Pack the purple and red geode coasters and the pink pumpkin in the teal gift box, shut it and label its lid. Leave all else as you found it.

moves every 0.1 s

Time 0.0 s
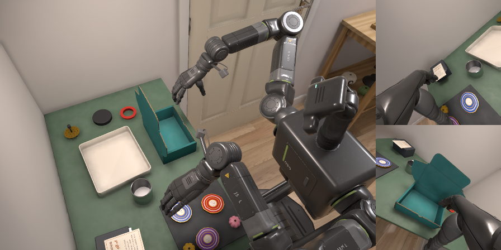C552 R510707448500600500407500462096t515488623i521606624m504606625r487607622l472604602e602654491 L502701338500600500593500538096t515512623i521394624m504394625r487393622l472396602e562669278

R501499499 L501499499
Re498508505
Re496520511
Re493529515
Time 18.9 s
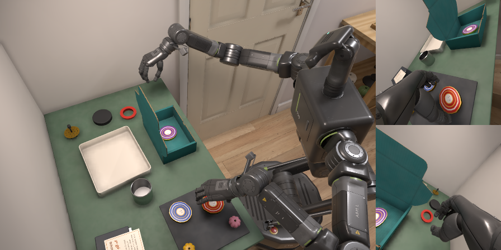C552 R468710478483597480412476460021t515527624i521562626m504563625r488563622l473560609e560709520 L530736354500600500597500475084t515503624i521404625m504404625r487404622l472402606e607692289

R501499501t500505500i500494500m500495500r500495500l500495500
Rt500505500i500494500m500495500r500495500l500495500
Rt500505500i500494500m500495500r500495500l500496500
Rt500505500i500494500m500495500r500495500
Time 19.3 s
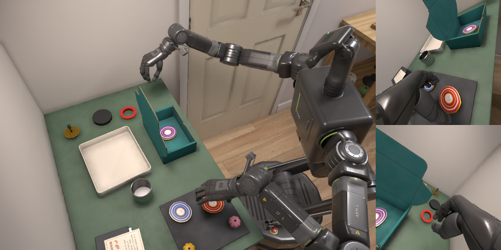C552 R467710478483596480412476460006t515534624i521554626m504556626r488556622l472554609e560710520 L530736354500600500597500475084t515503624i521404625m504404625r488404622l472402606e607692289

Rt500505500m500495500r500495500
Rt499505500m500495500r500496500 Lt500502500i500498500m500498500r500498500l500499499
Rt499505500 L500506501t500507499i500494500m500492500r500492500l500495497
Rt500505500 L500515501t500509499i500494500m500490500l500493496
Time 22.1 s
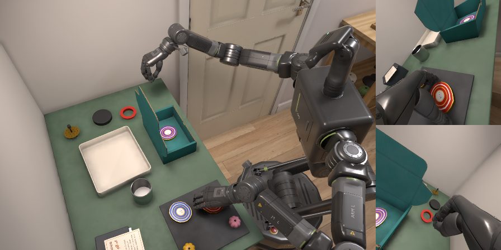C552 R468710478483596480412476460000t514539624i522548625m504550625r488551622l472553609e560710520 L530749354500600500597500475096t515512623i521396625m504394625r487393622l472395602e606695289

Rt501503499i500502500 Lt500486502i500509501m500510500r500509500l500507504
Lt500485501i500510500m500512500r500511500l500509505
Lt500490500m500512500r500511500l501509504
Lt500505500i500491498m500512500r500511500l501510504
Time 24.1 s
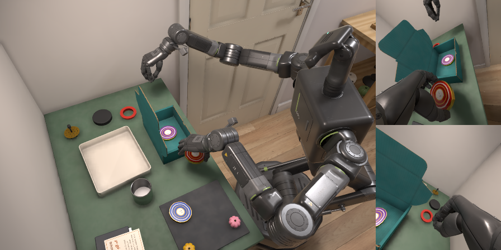C552 R467710479483596480412476460000t514539624i521548625m504550625r488551622l472553609e560710520 L515729395500600500582500443076t516496625i521404626m504405625r487409622l472407608e571686314

L473494547501513500500
L471496545501513501500e472500544
L469498545500513501500
L468499544500513501500
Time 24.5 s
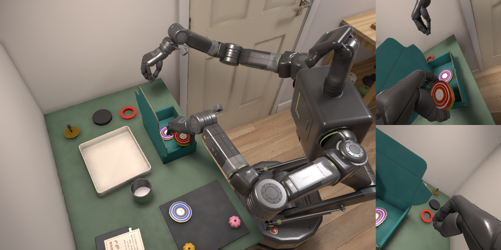C552 R467710479483596480412476460000t514539624i521548625m504550625r488551622l472553609e560709520 L501727417501600500568499427076t515496625i522404626m504405625r487409622l472407608e559686332

L468501543500513501500
L469501540501512501500
L473500534501510501500
L480499525500508501500
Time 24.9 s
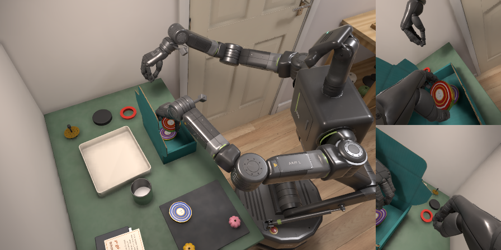C552 R467710479483596480412476460000t514539624i521548625m504550625r488551622l472553609e560710520 L490728432501600500556500417076t515496625i522404626m504405625r487409622l472407608e552689355

L490499513
hold
hold
hold
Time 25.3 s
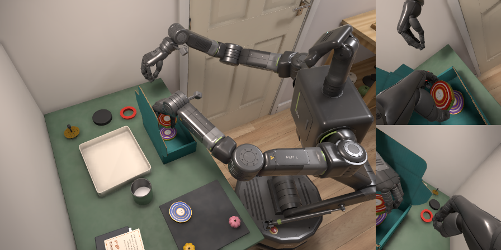C552 R468710479483596480412476460000t514539624i521548625m504550625r488551622l472553609e560709520 L486728438500600500551500414076t515496625i522404626m504405625r487409622l472407608e551690361

hold
Lt501480499i499511501m500509500
hold
L502498498
hold
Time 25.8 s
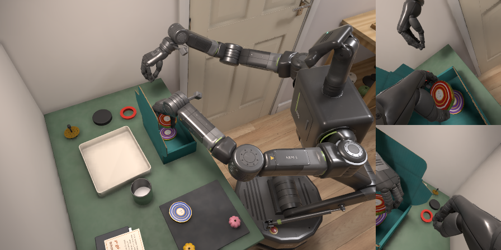C552 R467710479483596480412476460000t514539624i521548625m504550625r488551622l472553609e560709520 L486728437500600500552500414076t515496625i521404626m504405625r487409622l472407608e551690361

hold
hold
L501512499
L501526499e499513500
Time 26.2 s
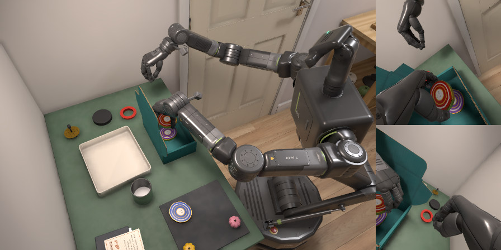C552 R468710479483596480412476460000t514539624i521548625m504550625r488551622l472553609e560709520 L486730437500600500552500414076t515496625i521404626m504405625r487409622l472407608e551691360

L501536499e500518499
L501534499e500518500
L502529499e501517501
L501519499e501512502
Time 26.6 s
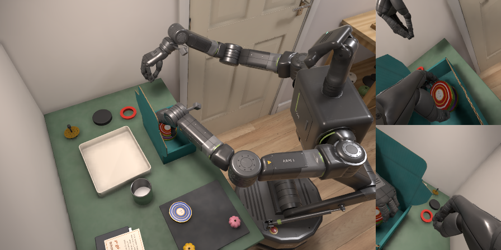C552 R467710479483596480412476460000t514539624i521548625m504550625r488551622l472553609e560710520 L486743437500600500552500414076t515496625i521404626m504405625r487409622l472407608e551697360

L501510499e500507502
Le500503502
hold
hold
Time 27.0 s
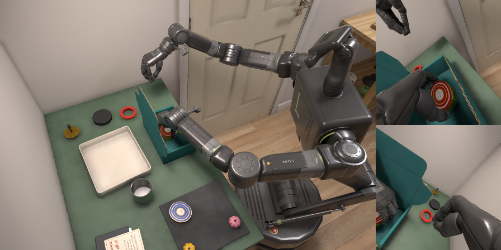C552 R467710479483596480412476460000t514539624i521548625m504550625r488551622l472553609e560710520 L486747437500600500552500414076t515496625i521404626m504405625r487409622l472407608e551699360

hold
Lt501485500i499508501m500507500
Lt500495500i500503500m500502500
L502498499t500501500i500499500m500499500
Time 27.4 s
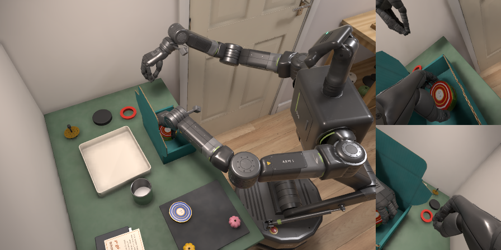C552 R467710479483596480412476460000t514539624i521548625m504550625r488551622l472553609e560710520 L486747437500600500552500414077t515496625i521404626m504404625r487409622l472407608e551699360

Lt500501500i500499500m500499500r500498500l500499499
Lt500501500i500498500m500498500r500497500l500498499
L501498499t500502500i500498500m500497500r500497500l500497499
Lt500507500i500495500m500495500r500493500l500493497
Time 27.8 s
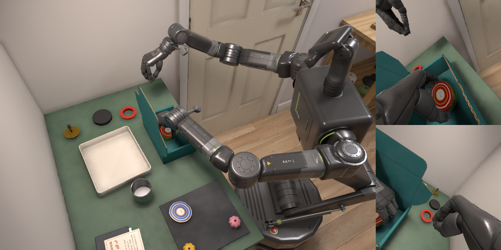C552 R467710479483596480412476460000t514539624i521548625m504550625r488551622l472553609e560710520 L486747437500600500552500414082t515499625i521401626m504402625r487406622l473407608e552699359

Lt500508500i500497500m500497500r500493500l500493497
Lr500494500l500494497
Li500501500
L501496499t500501500
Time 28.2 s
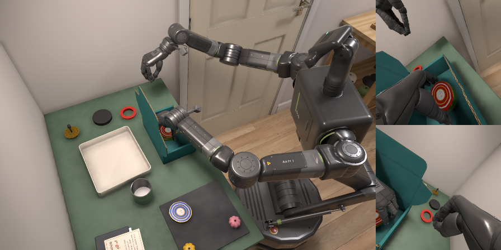C552 R467710479483596480412476460000t514539624i521548625m504550625r488551622l472553609e560710520 L486747437500600500552500414093t515507625i521399626m504399625r487399622l473400605e551699359

L501484499
L501470499r500500499
L502457498
L505452495500499500500
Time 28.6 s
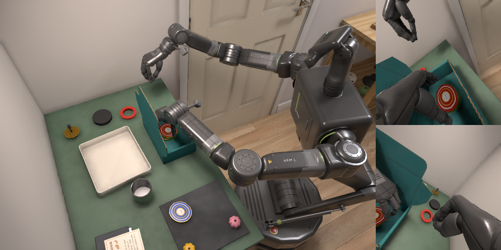C552 R467710479483596480412476460000t514539624i521548625m504550625r488551622l472553609e560710520 L486737437500600500552500414093t515507624i521399625m504399625r487399621l473400605e551694359

L513461480500494500500e504477476
L523476465500490500500e509483455
L530491453501486500500e515490441
L533500450501485499500e520495441
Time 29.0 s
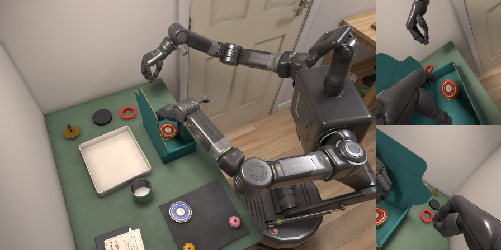C552 R467710479483596480412476460000t514539624i521549625m504550625r488551622l472553609e560710520 L494726425499600500562500421094t515507624i521399625m504399625r487398621l473400605e555687343

L533505449500485499500
L533505450500485499500
L533505450500485500500
L533505449500485500500
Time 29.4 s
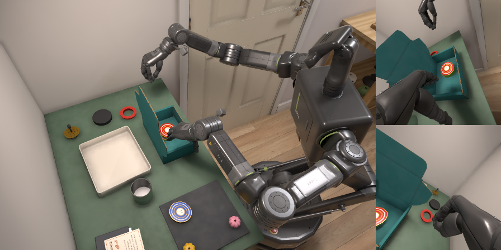C552 R467710479483596480412476460000t514539624i521549625m504550625r488551622l472553609e560710520 L507728405499600501577501437094t515507624i521399625m504399625r487398621l473400605e566686321

L533505449500485499500e534499460
L533505450500485499500
L532504450499485499500
Ri500501500 L533505450499485499500
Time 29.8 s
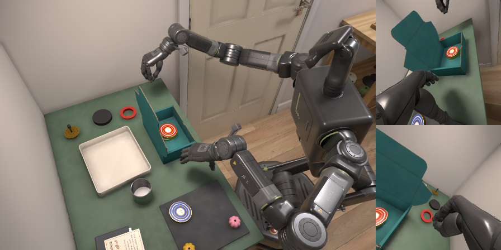C552 R468710479483596480412476460000t514539624i521549625m504550625r488551622l472553609e560710520 L519730384500600501589501455094t515507624i521399625m504399625r487398621l473400605e581687304

L532505450500485499500
L533505450500485500500
L533505450499485500500
L532504451499485499500
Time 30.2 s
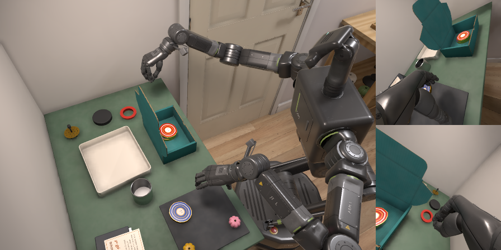C552 R468710478483596480412476460000t514539624i521548625m504550625r488551622l472553609e560710520 L531732366499600501596501472094t515507624i521399625m504399625r487398621l473400605e601690291

L532504451500485499500
L532505452500486500500
L530504455500487500500
L526503461499488499500
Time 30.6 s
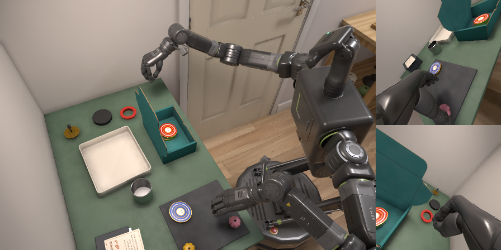C552 R468710478483596480412476460000t514539624i521548625m504550625r488551622l472553609e560710520 L543735345499600501600501493094t515507624i521399625m504399625r487398621l473400605e626692285

L516501477499493499500
hold
L500500500500500500500
hold
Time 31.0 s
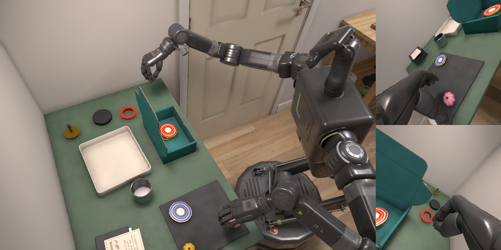C552 R467710478483596480412476460000t514539624i521548625m504550625r488551622l472553609e560710520 L548735337500600500600500501094t515507624i521399625m504399625r487398621l473400605e633693285

Ri501502500
L502503501t500495500i500506500m500506500r500507500l500505502
L501512501t500490500i500512500m500511500r500512500l500510504
Ri500502500 L501520501t500489500i500511500m500512500r500513500l500511504
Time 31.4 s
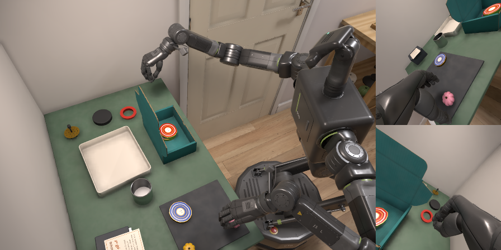C552 R468710478483596480412476460000t514539624i522548625m504550625r488551622l472553609e560710520 L549738337500600500600500501082t515502625i521406626m504405625r487405621l473408608e633693285

L500522501t500490500i500511500m500512500r500511500
L501522501t500491500i500505500m500505500r500506500l499501500
L501520501t500497500i500504500m500504500r500504500l499499499
L501515500t500498500i500502500l499498498
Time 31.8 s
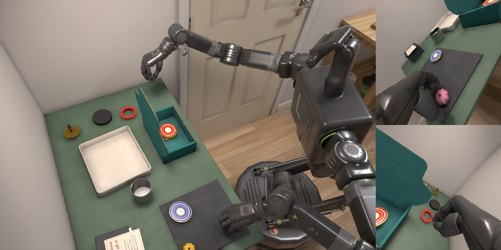C552 R467710478483596480412476460000t514539624i521548625m504550625r488551622l472553609e560710520 L548746337500600500600500502061t515491625i521415626m504415625r487415621l474417611e633694285

Ll499497498
Lt500491500i500505500m500503500
Lt500501500i500501500m500501500
L501499501t500495500i500503500m500502500
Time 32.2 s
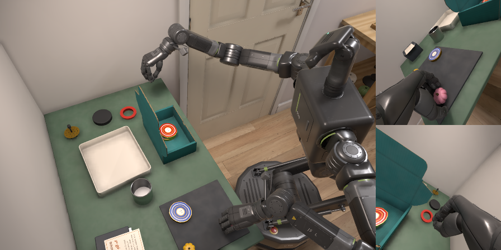C552 R468710478483596480412476460000t514539624i521548625m504550625r488551622l472553609e560710520 L548749337500600500600500502055t515488625i521419626m504418625r487417621l473414609e633694285

Lt500498500i500503500m500503500r500503500l500504500
Li500505500m500505500r500505500l500506500
Lt500496500i500505500m500505500r500505500l500506500
Lt500496500i500505500m500505500r500505500l500506500
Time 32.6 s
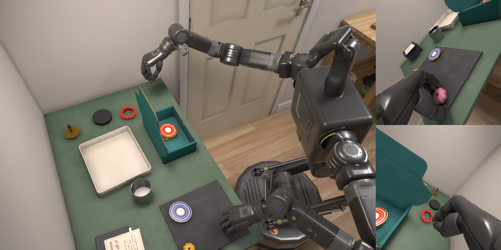C552 R468710478483596480412476460000t514539624i521548625m504550625r488551622l472553609e560710520 L548749337500600500600500502047t515485625i521424626m504422625r487421621l473420609e633694285

Lt500496500i500506500m500505500r500505500l500506500
Lt500495500i500506500m500505500r500505500l500506500
Lt500495500i500506500m500505500r500505500l500506500
Lt500500499i500501500m500505500r500505500l500505500
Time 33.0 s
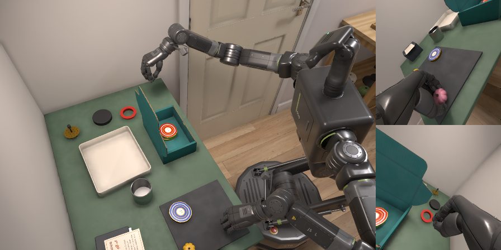C552 R468710478483596480412476460000t514539624i521548625m504550625r488551622l472553609e560710520 L548749337500600500600500502037t515481625i521429626m504429625r487428621l472429609e632694285

Lt500498499i500502499m500501500r500505500l500505500
Lt500492499i500504499r500506500
L501496500t500490499i500505499
L500486501m500501499l500501500
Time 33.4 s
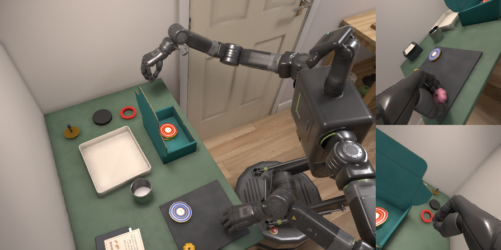C552 R468710478483596480412476460000t514539624i521548625m504550625r488551622l472553609e560710520 L548748337500600500600500502035t515479625i521430625m504428626r487435621l472433609e633694285

L498475504t500493499m500502499
L490471517i499505499m500503499r500501500l500501500
L481473531t501494499e454494502
L474478542e438490508
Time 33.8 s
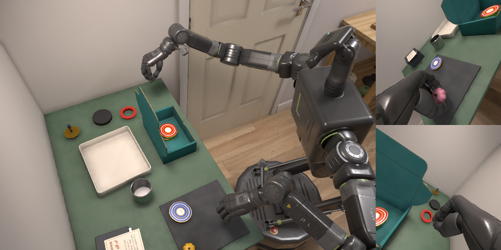C552 R468710478483597480412476460000t514539624i521548625m504550625r488551622l472553609e560710520 L543738345500600500600500501034t515479624i521430625m504429625r487436621l472434609e624693285

Rt500503499 L471481545499501500500
L471483548
L471484547500501500500
L471485548e441488530
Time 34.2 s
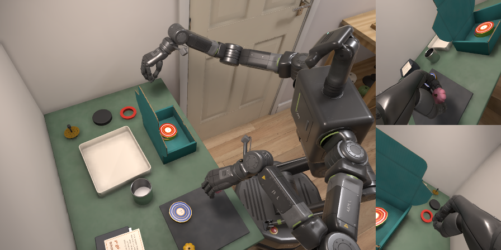C552 R467710478483597480412476460000t513539624i521548625m504550625r488551622l472553609e560710520 L533732362501600500600499500034t515479624i521430625m503429625r487436621l472434609e597688293

L470487547501501501500e447488533
Rt501503499 L470489547500501501500e451488536
L471492547
L471494548500501500500
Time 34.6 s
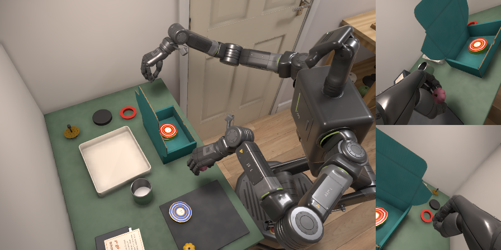C552 R467710479483596480412476460000t514539623i521548625m504550625r488551622l472553609e560709520 L519728384501600500600499499034t515479624i521430625m503429625r487436621l472434609e576683308

L470496548
L470498548500501501500
L470499548500501501500e470496546
L470500547501501501500
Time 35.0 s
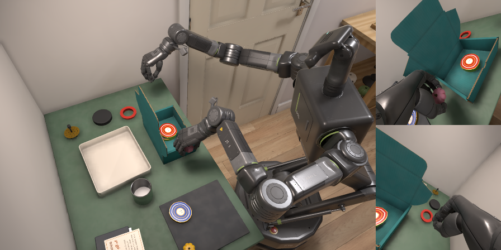C552 R467710479483596480412476460000t514539623i521548625m504550625r488551622l472553609e560710520 L508728402501600499600499498034t515479624i521430625m503429625r487436621l472434609e562682327

L471500545501501501500
L475501540
L480500531500501501500
L488499518
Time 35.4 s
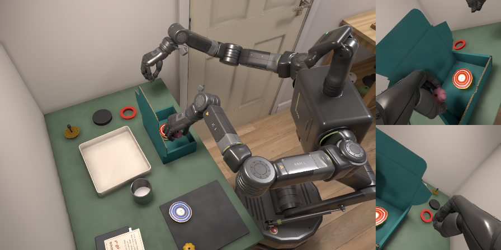C552 R467710479483596480412476460000t514539623i521548625m504550625r488551622l472553609e560710520 L496728420501600500600499496034t515479624i521430625m503429625r487436621l472434609e555683345

hold
hold
hold
Lt499494499
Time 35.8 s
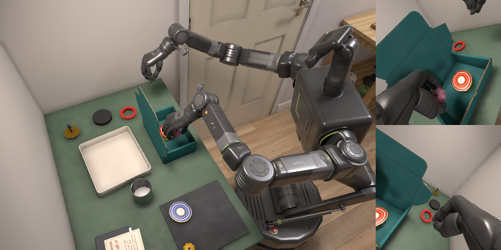C552 R468710479483596480412476460000t514539623i521548625m504550625r488551622l472553609e560710520 L496728420500600500600500496034t515479624i521430625m503429625r487436621l472434609e554683347

hold
L501501499
L501509499
L501520499e499509500
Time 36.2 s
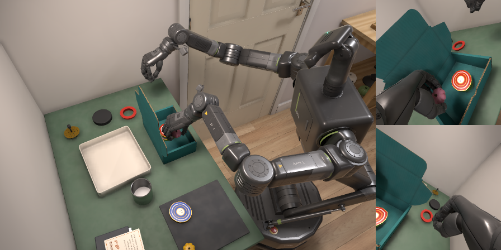C552 R468710479483596480412476460000t514539623i521548625m504550625r488551622l472553609e560710520 L496731421500600500600500496034t514479624i521431625m503429625r487436621l472434609e554684347

L501530499e499514500
L501534499e499517500
Rt501504499 L501532499e499517500
L501527499
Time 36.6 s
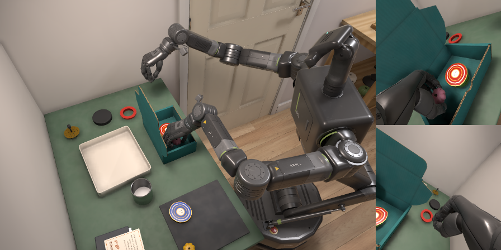C552 R467711479483596480412476460000t514539623i521548625m504550625r488551622l472553609e560710520 L496744420500600500600500496034t514479624i521431625m503429625r487436621l472434609e554690347

Ri500502500 L501520499
L501515499
L501508499
hold
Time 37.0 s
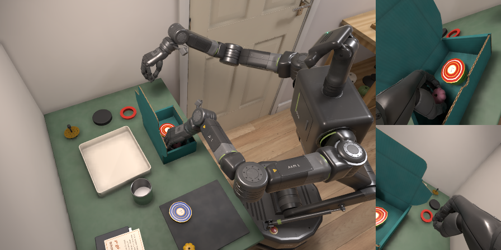C552 R467710479483596480412476460000t514539623i521548625m504550625r488551622l472553609e560710520 L496750420500600500600500496034t514479624i521431625m503429625r487436621l472434609e553694347

Lt501494499
hold
hold
R503492491 Lt500497500i500502500m500501500
R505485483 L501496499t499500500i500501500m500500501
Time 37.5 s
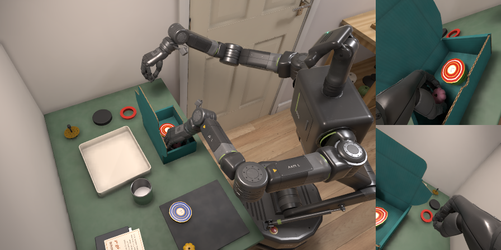C552 R468710478483596480411476460000t514539623i521548625m504550625r488551622l472553609e560709520 L496750421500600500600500496034t515479624i521430625m503429625r487436621l472434609e553694347

R507478476t501503499 L501485499t500501500i500499500m500499500r500499500l500499500
R508476473501500500500 L501473499t500501500i500498500m500498500r500498500l500498500
R509473469501500499500 L501460499t500502500i500497500m500497500r500497500l500497500
R509472468 L502455499t500503500i500497500m500497500r500496500l500496500e502476499
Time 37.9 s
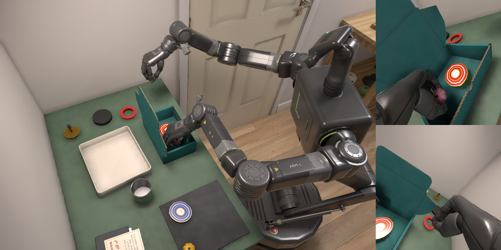C552 R470701468483597481411477460000t514539623i521548625m504550625r488551622l472553609e556705516 L496741420500600500600500496038t514481625i521428626m503427626r487434621l472432609e554690346

R508472467 L504454497502501504500t500508500i500491500m500492500r500489500l500487500e504476493
R508473466 L507461494505501508500t501507500i500491500m500492500r500489500l501488500
R506474464 L510475491507502512500r500488500
R503475463501499499500 L513489490508503515500l500495500
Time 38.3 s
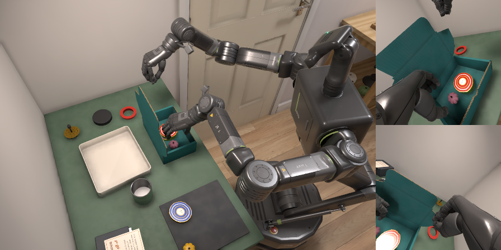C552 R473690454484597481411477460000t514539623i521548625m504550625r488551622l472553609e552698508 L497726419490599506599510495054t515488625i521419626m503419626r487421621l473419609e556683340

R499478462 L514499490509503516500m501499500
R498480462 L514502490509503516500
R496483463 L513503490509503516500
R495484465500500500500 L513502491509504516500
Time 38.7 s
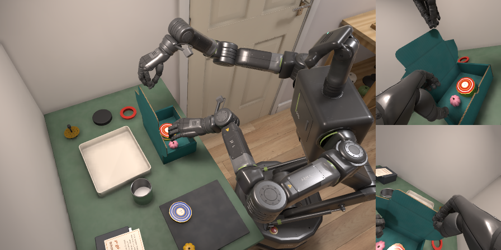C552 R471682439485597482411479459000t514539623i521548625m504550625r488551622l472553609e548690495 L502726415469593519594533494056t515489625i521418626m504418626r487418621l472416609e561689327

R494488469 L512502493508503514500e513518478
R494491474 L509501494506502511500
R496495485 L505500497504501506500
hold
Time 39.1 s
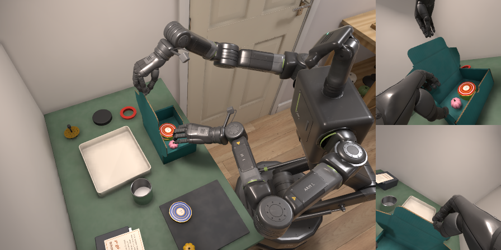C552 R469679428486597482411479459000t514539623i521548625m504550625r488551622l472553609e547684485 L505726413455585528588548494056t515489625i521418626m504418626r487418621l472416609e566695320

L501499501
R501499502500500500500
hold
hold
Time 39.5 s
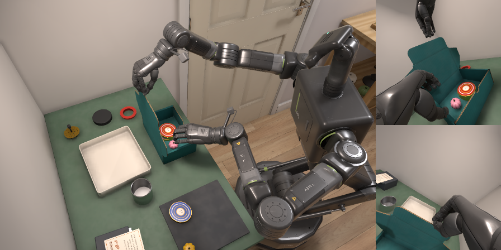C552 R468679428486597482411479459000t514539623i521548625m504550625r488551622l472553609e547683485 L505726413455585529588548494056t515489625i521418626m504418626r487418621l472416609e566696320

R501505500 L501504500
R501511500e500507505 L501510501
R501513501 L501513501
R502510502 L501511501
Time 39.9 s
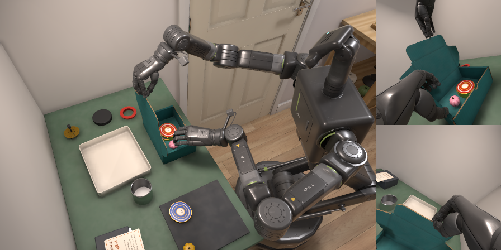C552 R468682428486597482411479459000t514539623i521548625m504550625r488551622l472553609e547686486 L505730413456585529588548494056t515489625i521418626m504418626r487418621l472416609e566698320

R503507502 L501506500
R505507502
R508508504499501500500t501509498i500499499m500499500
R512508506499501500500t503520493i499493497m500497499 Lt499503500
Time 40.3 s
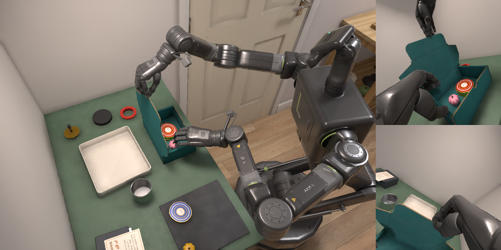C552 R470683429484597481411478459000t514539624i521548625m504548623r488551622l472553609e547688489 L505730413456585529588548494053t516486624i521418626m504418626r487418621l472416609e566698320

R516508508499500501500t504529487i498485493m501494498r500496500l500498500
R517509509499500501500t505528486i498485492l500496500 Lt499504500
R518509509499500502500
R518510508499501504500t505526487i498485492l501500500 Lt499505500
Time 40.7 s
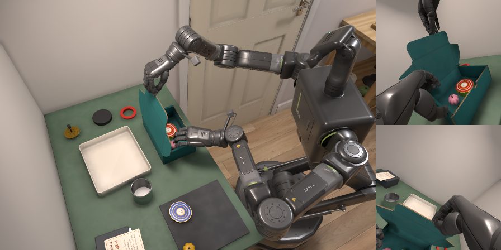C552 R477684433480596480412474460000t513543623i521548625m505548624r488548622l472550609e549694497 L505730413456585529588547494053t516486624i521418626m504418626r487418621l472416609e566698320

R514509506498501506500i498483492l501499500
R511509504498501508500
R510511504498500510500 Lt498505501
R511513504498500511500
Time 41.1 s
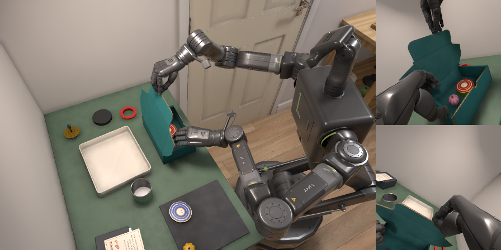C552 R482685435468592478416462462000t514543623i521548625m505548624r488548622l473549609e551702504 L505730413456585529588548494054t516487624i521418626m504418626r487418621l472416609e566698320

R511515504499500510500 Lt498506501
R510517504500501509500 Lt498506500
R508520503500501507500 Lt498507500
R506523503499500506500t505525488i498484492
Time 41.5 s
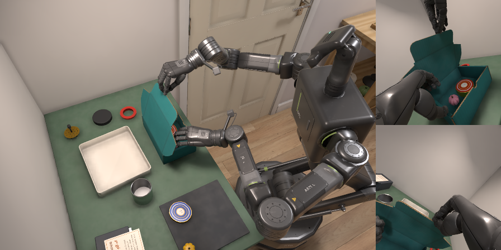C552 R487688437454586477423448463000t514543623i521548625m505548624r488547622l473549609e555709511 L505730413456585529588548494053t515486625i521418626m504418626r487418621l472416609e566698320

R504526502498500505500t504520492i498487494m499495498
R501528501498500505500t503514494i499489495m499496499 Lt499508499
R498527500497500507500t503509497i499492497m500497499e513524511
R496528499496500508500t502505499i498495498m500498500 Lt499508499
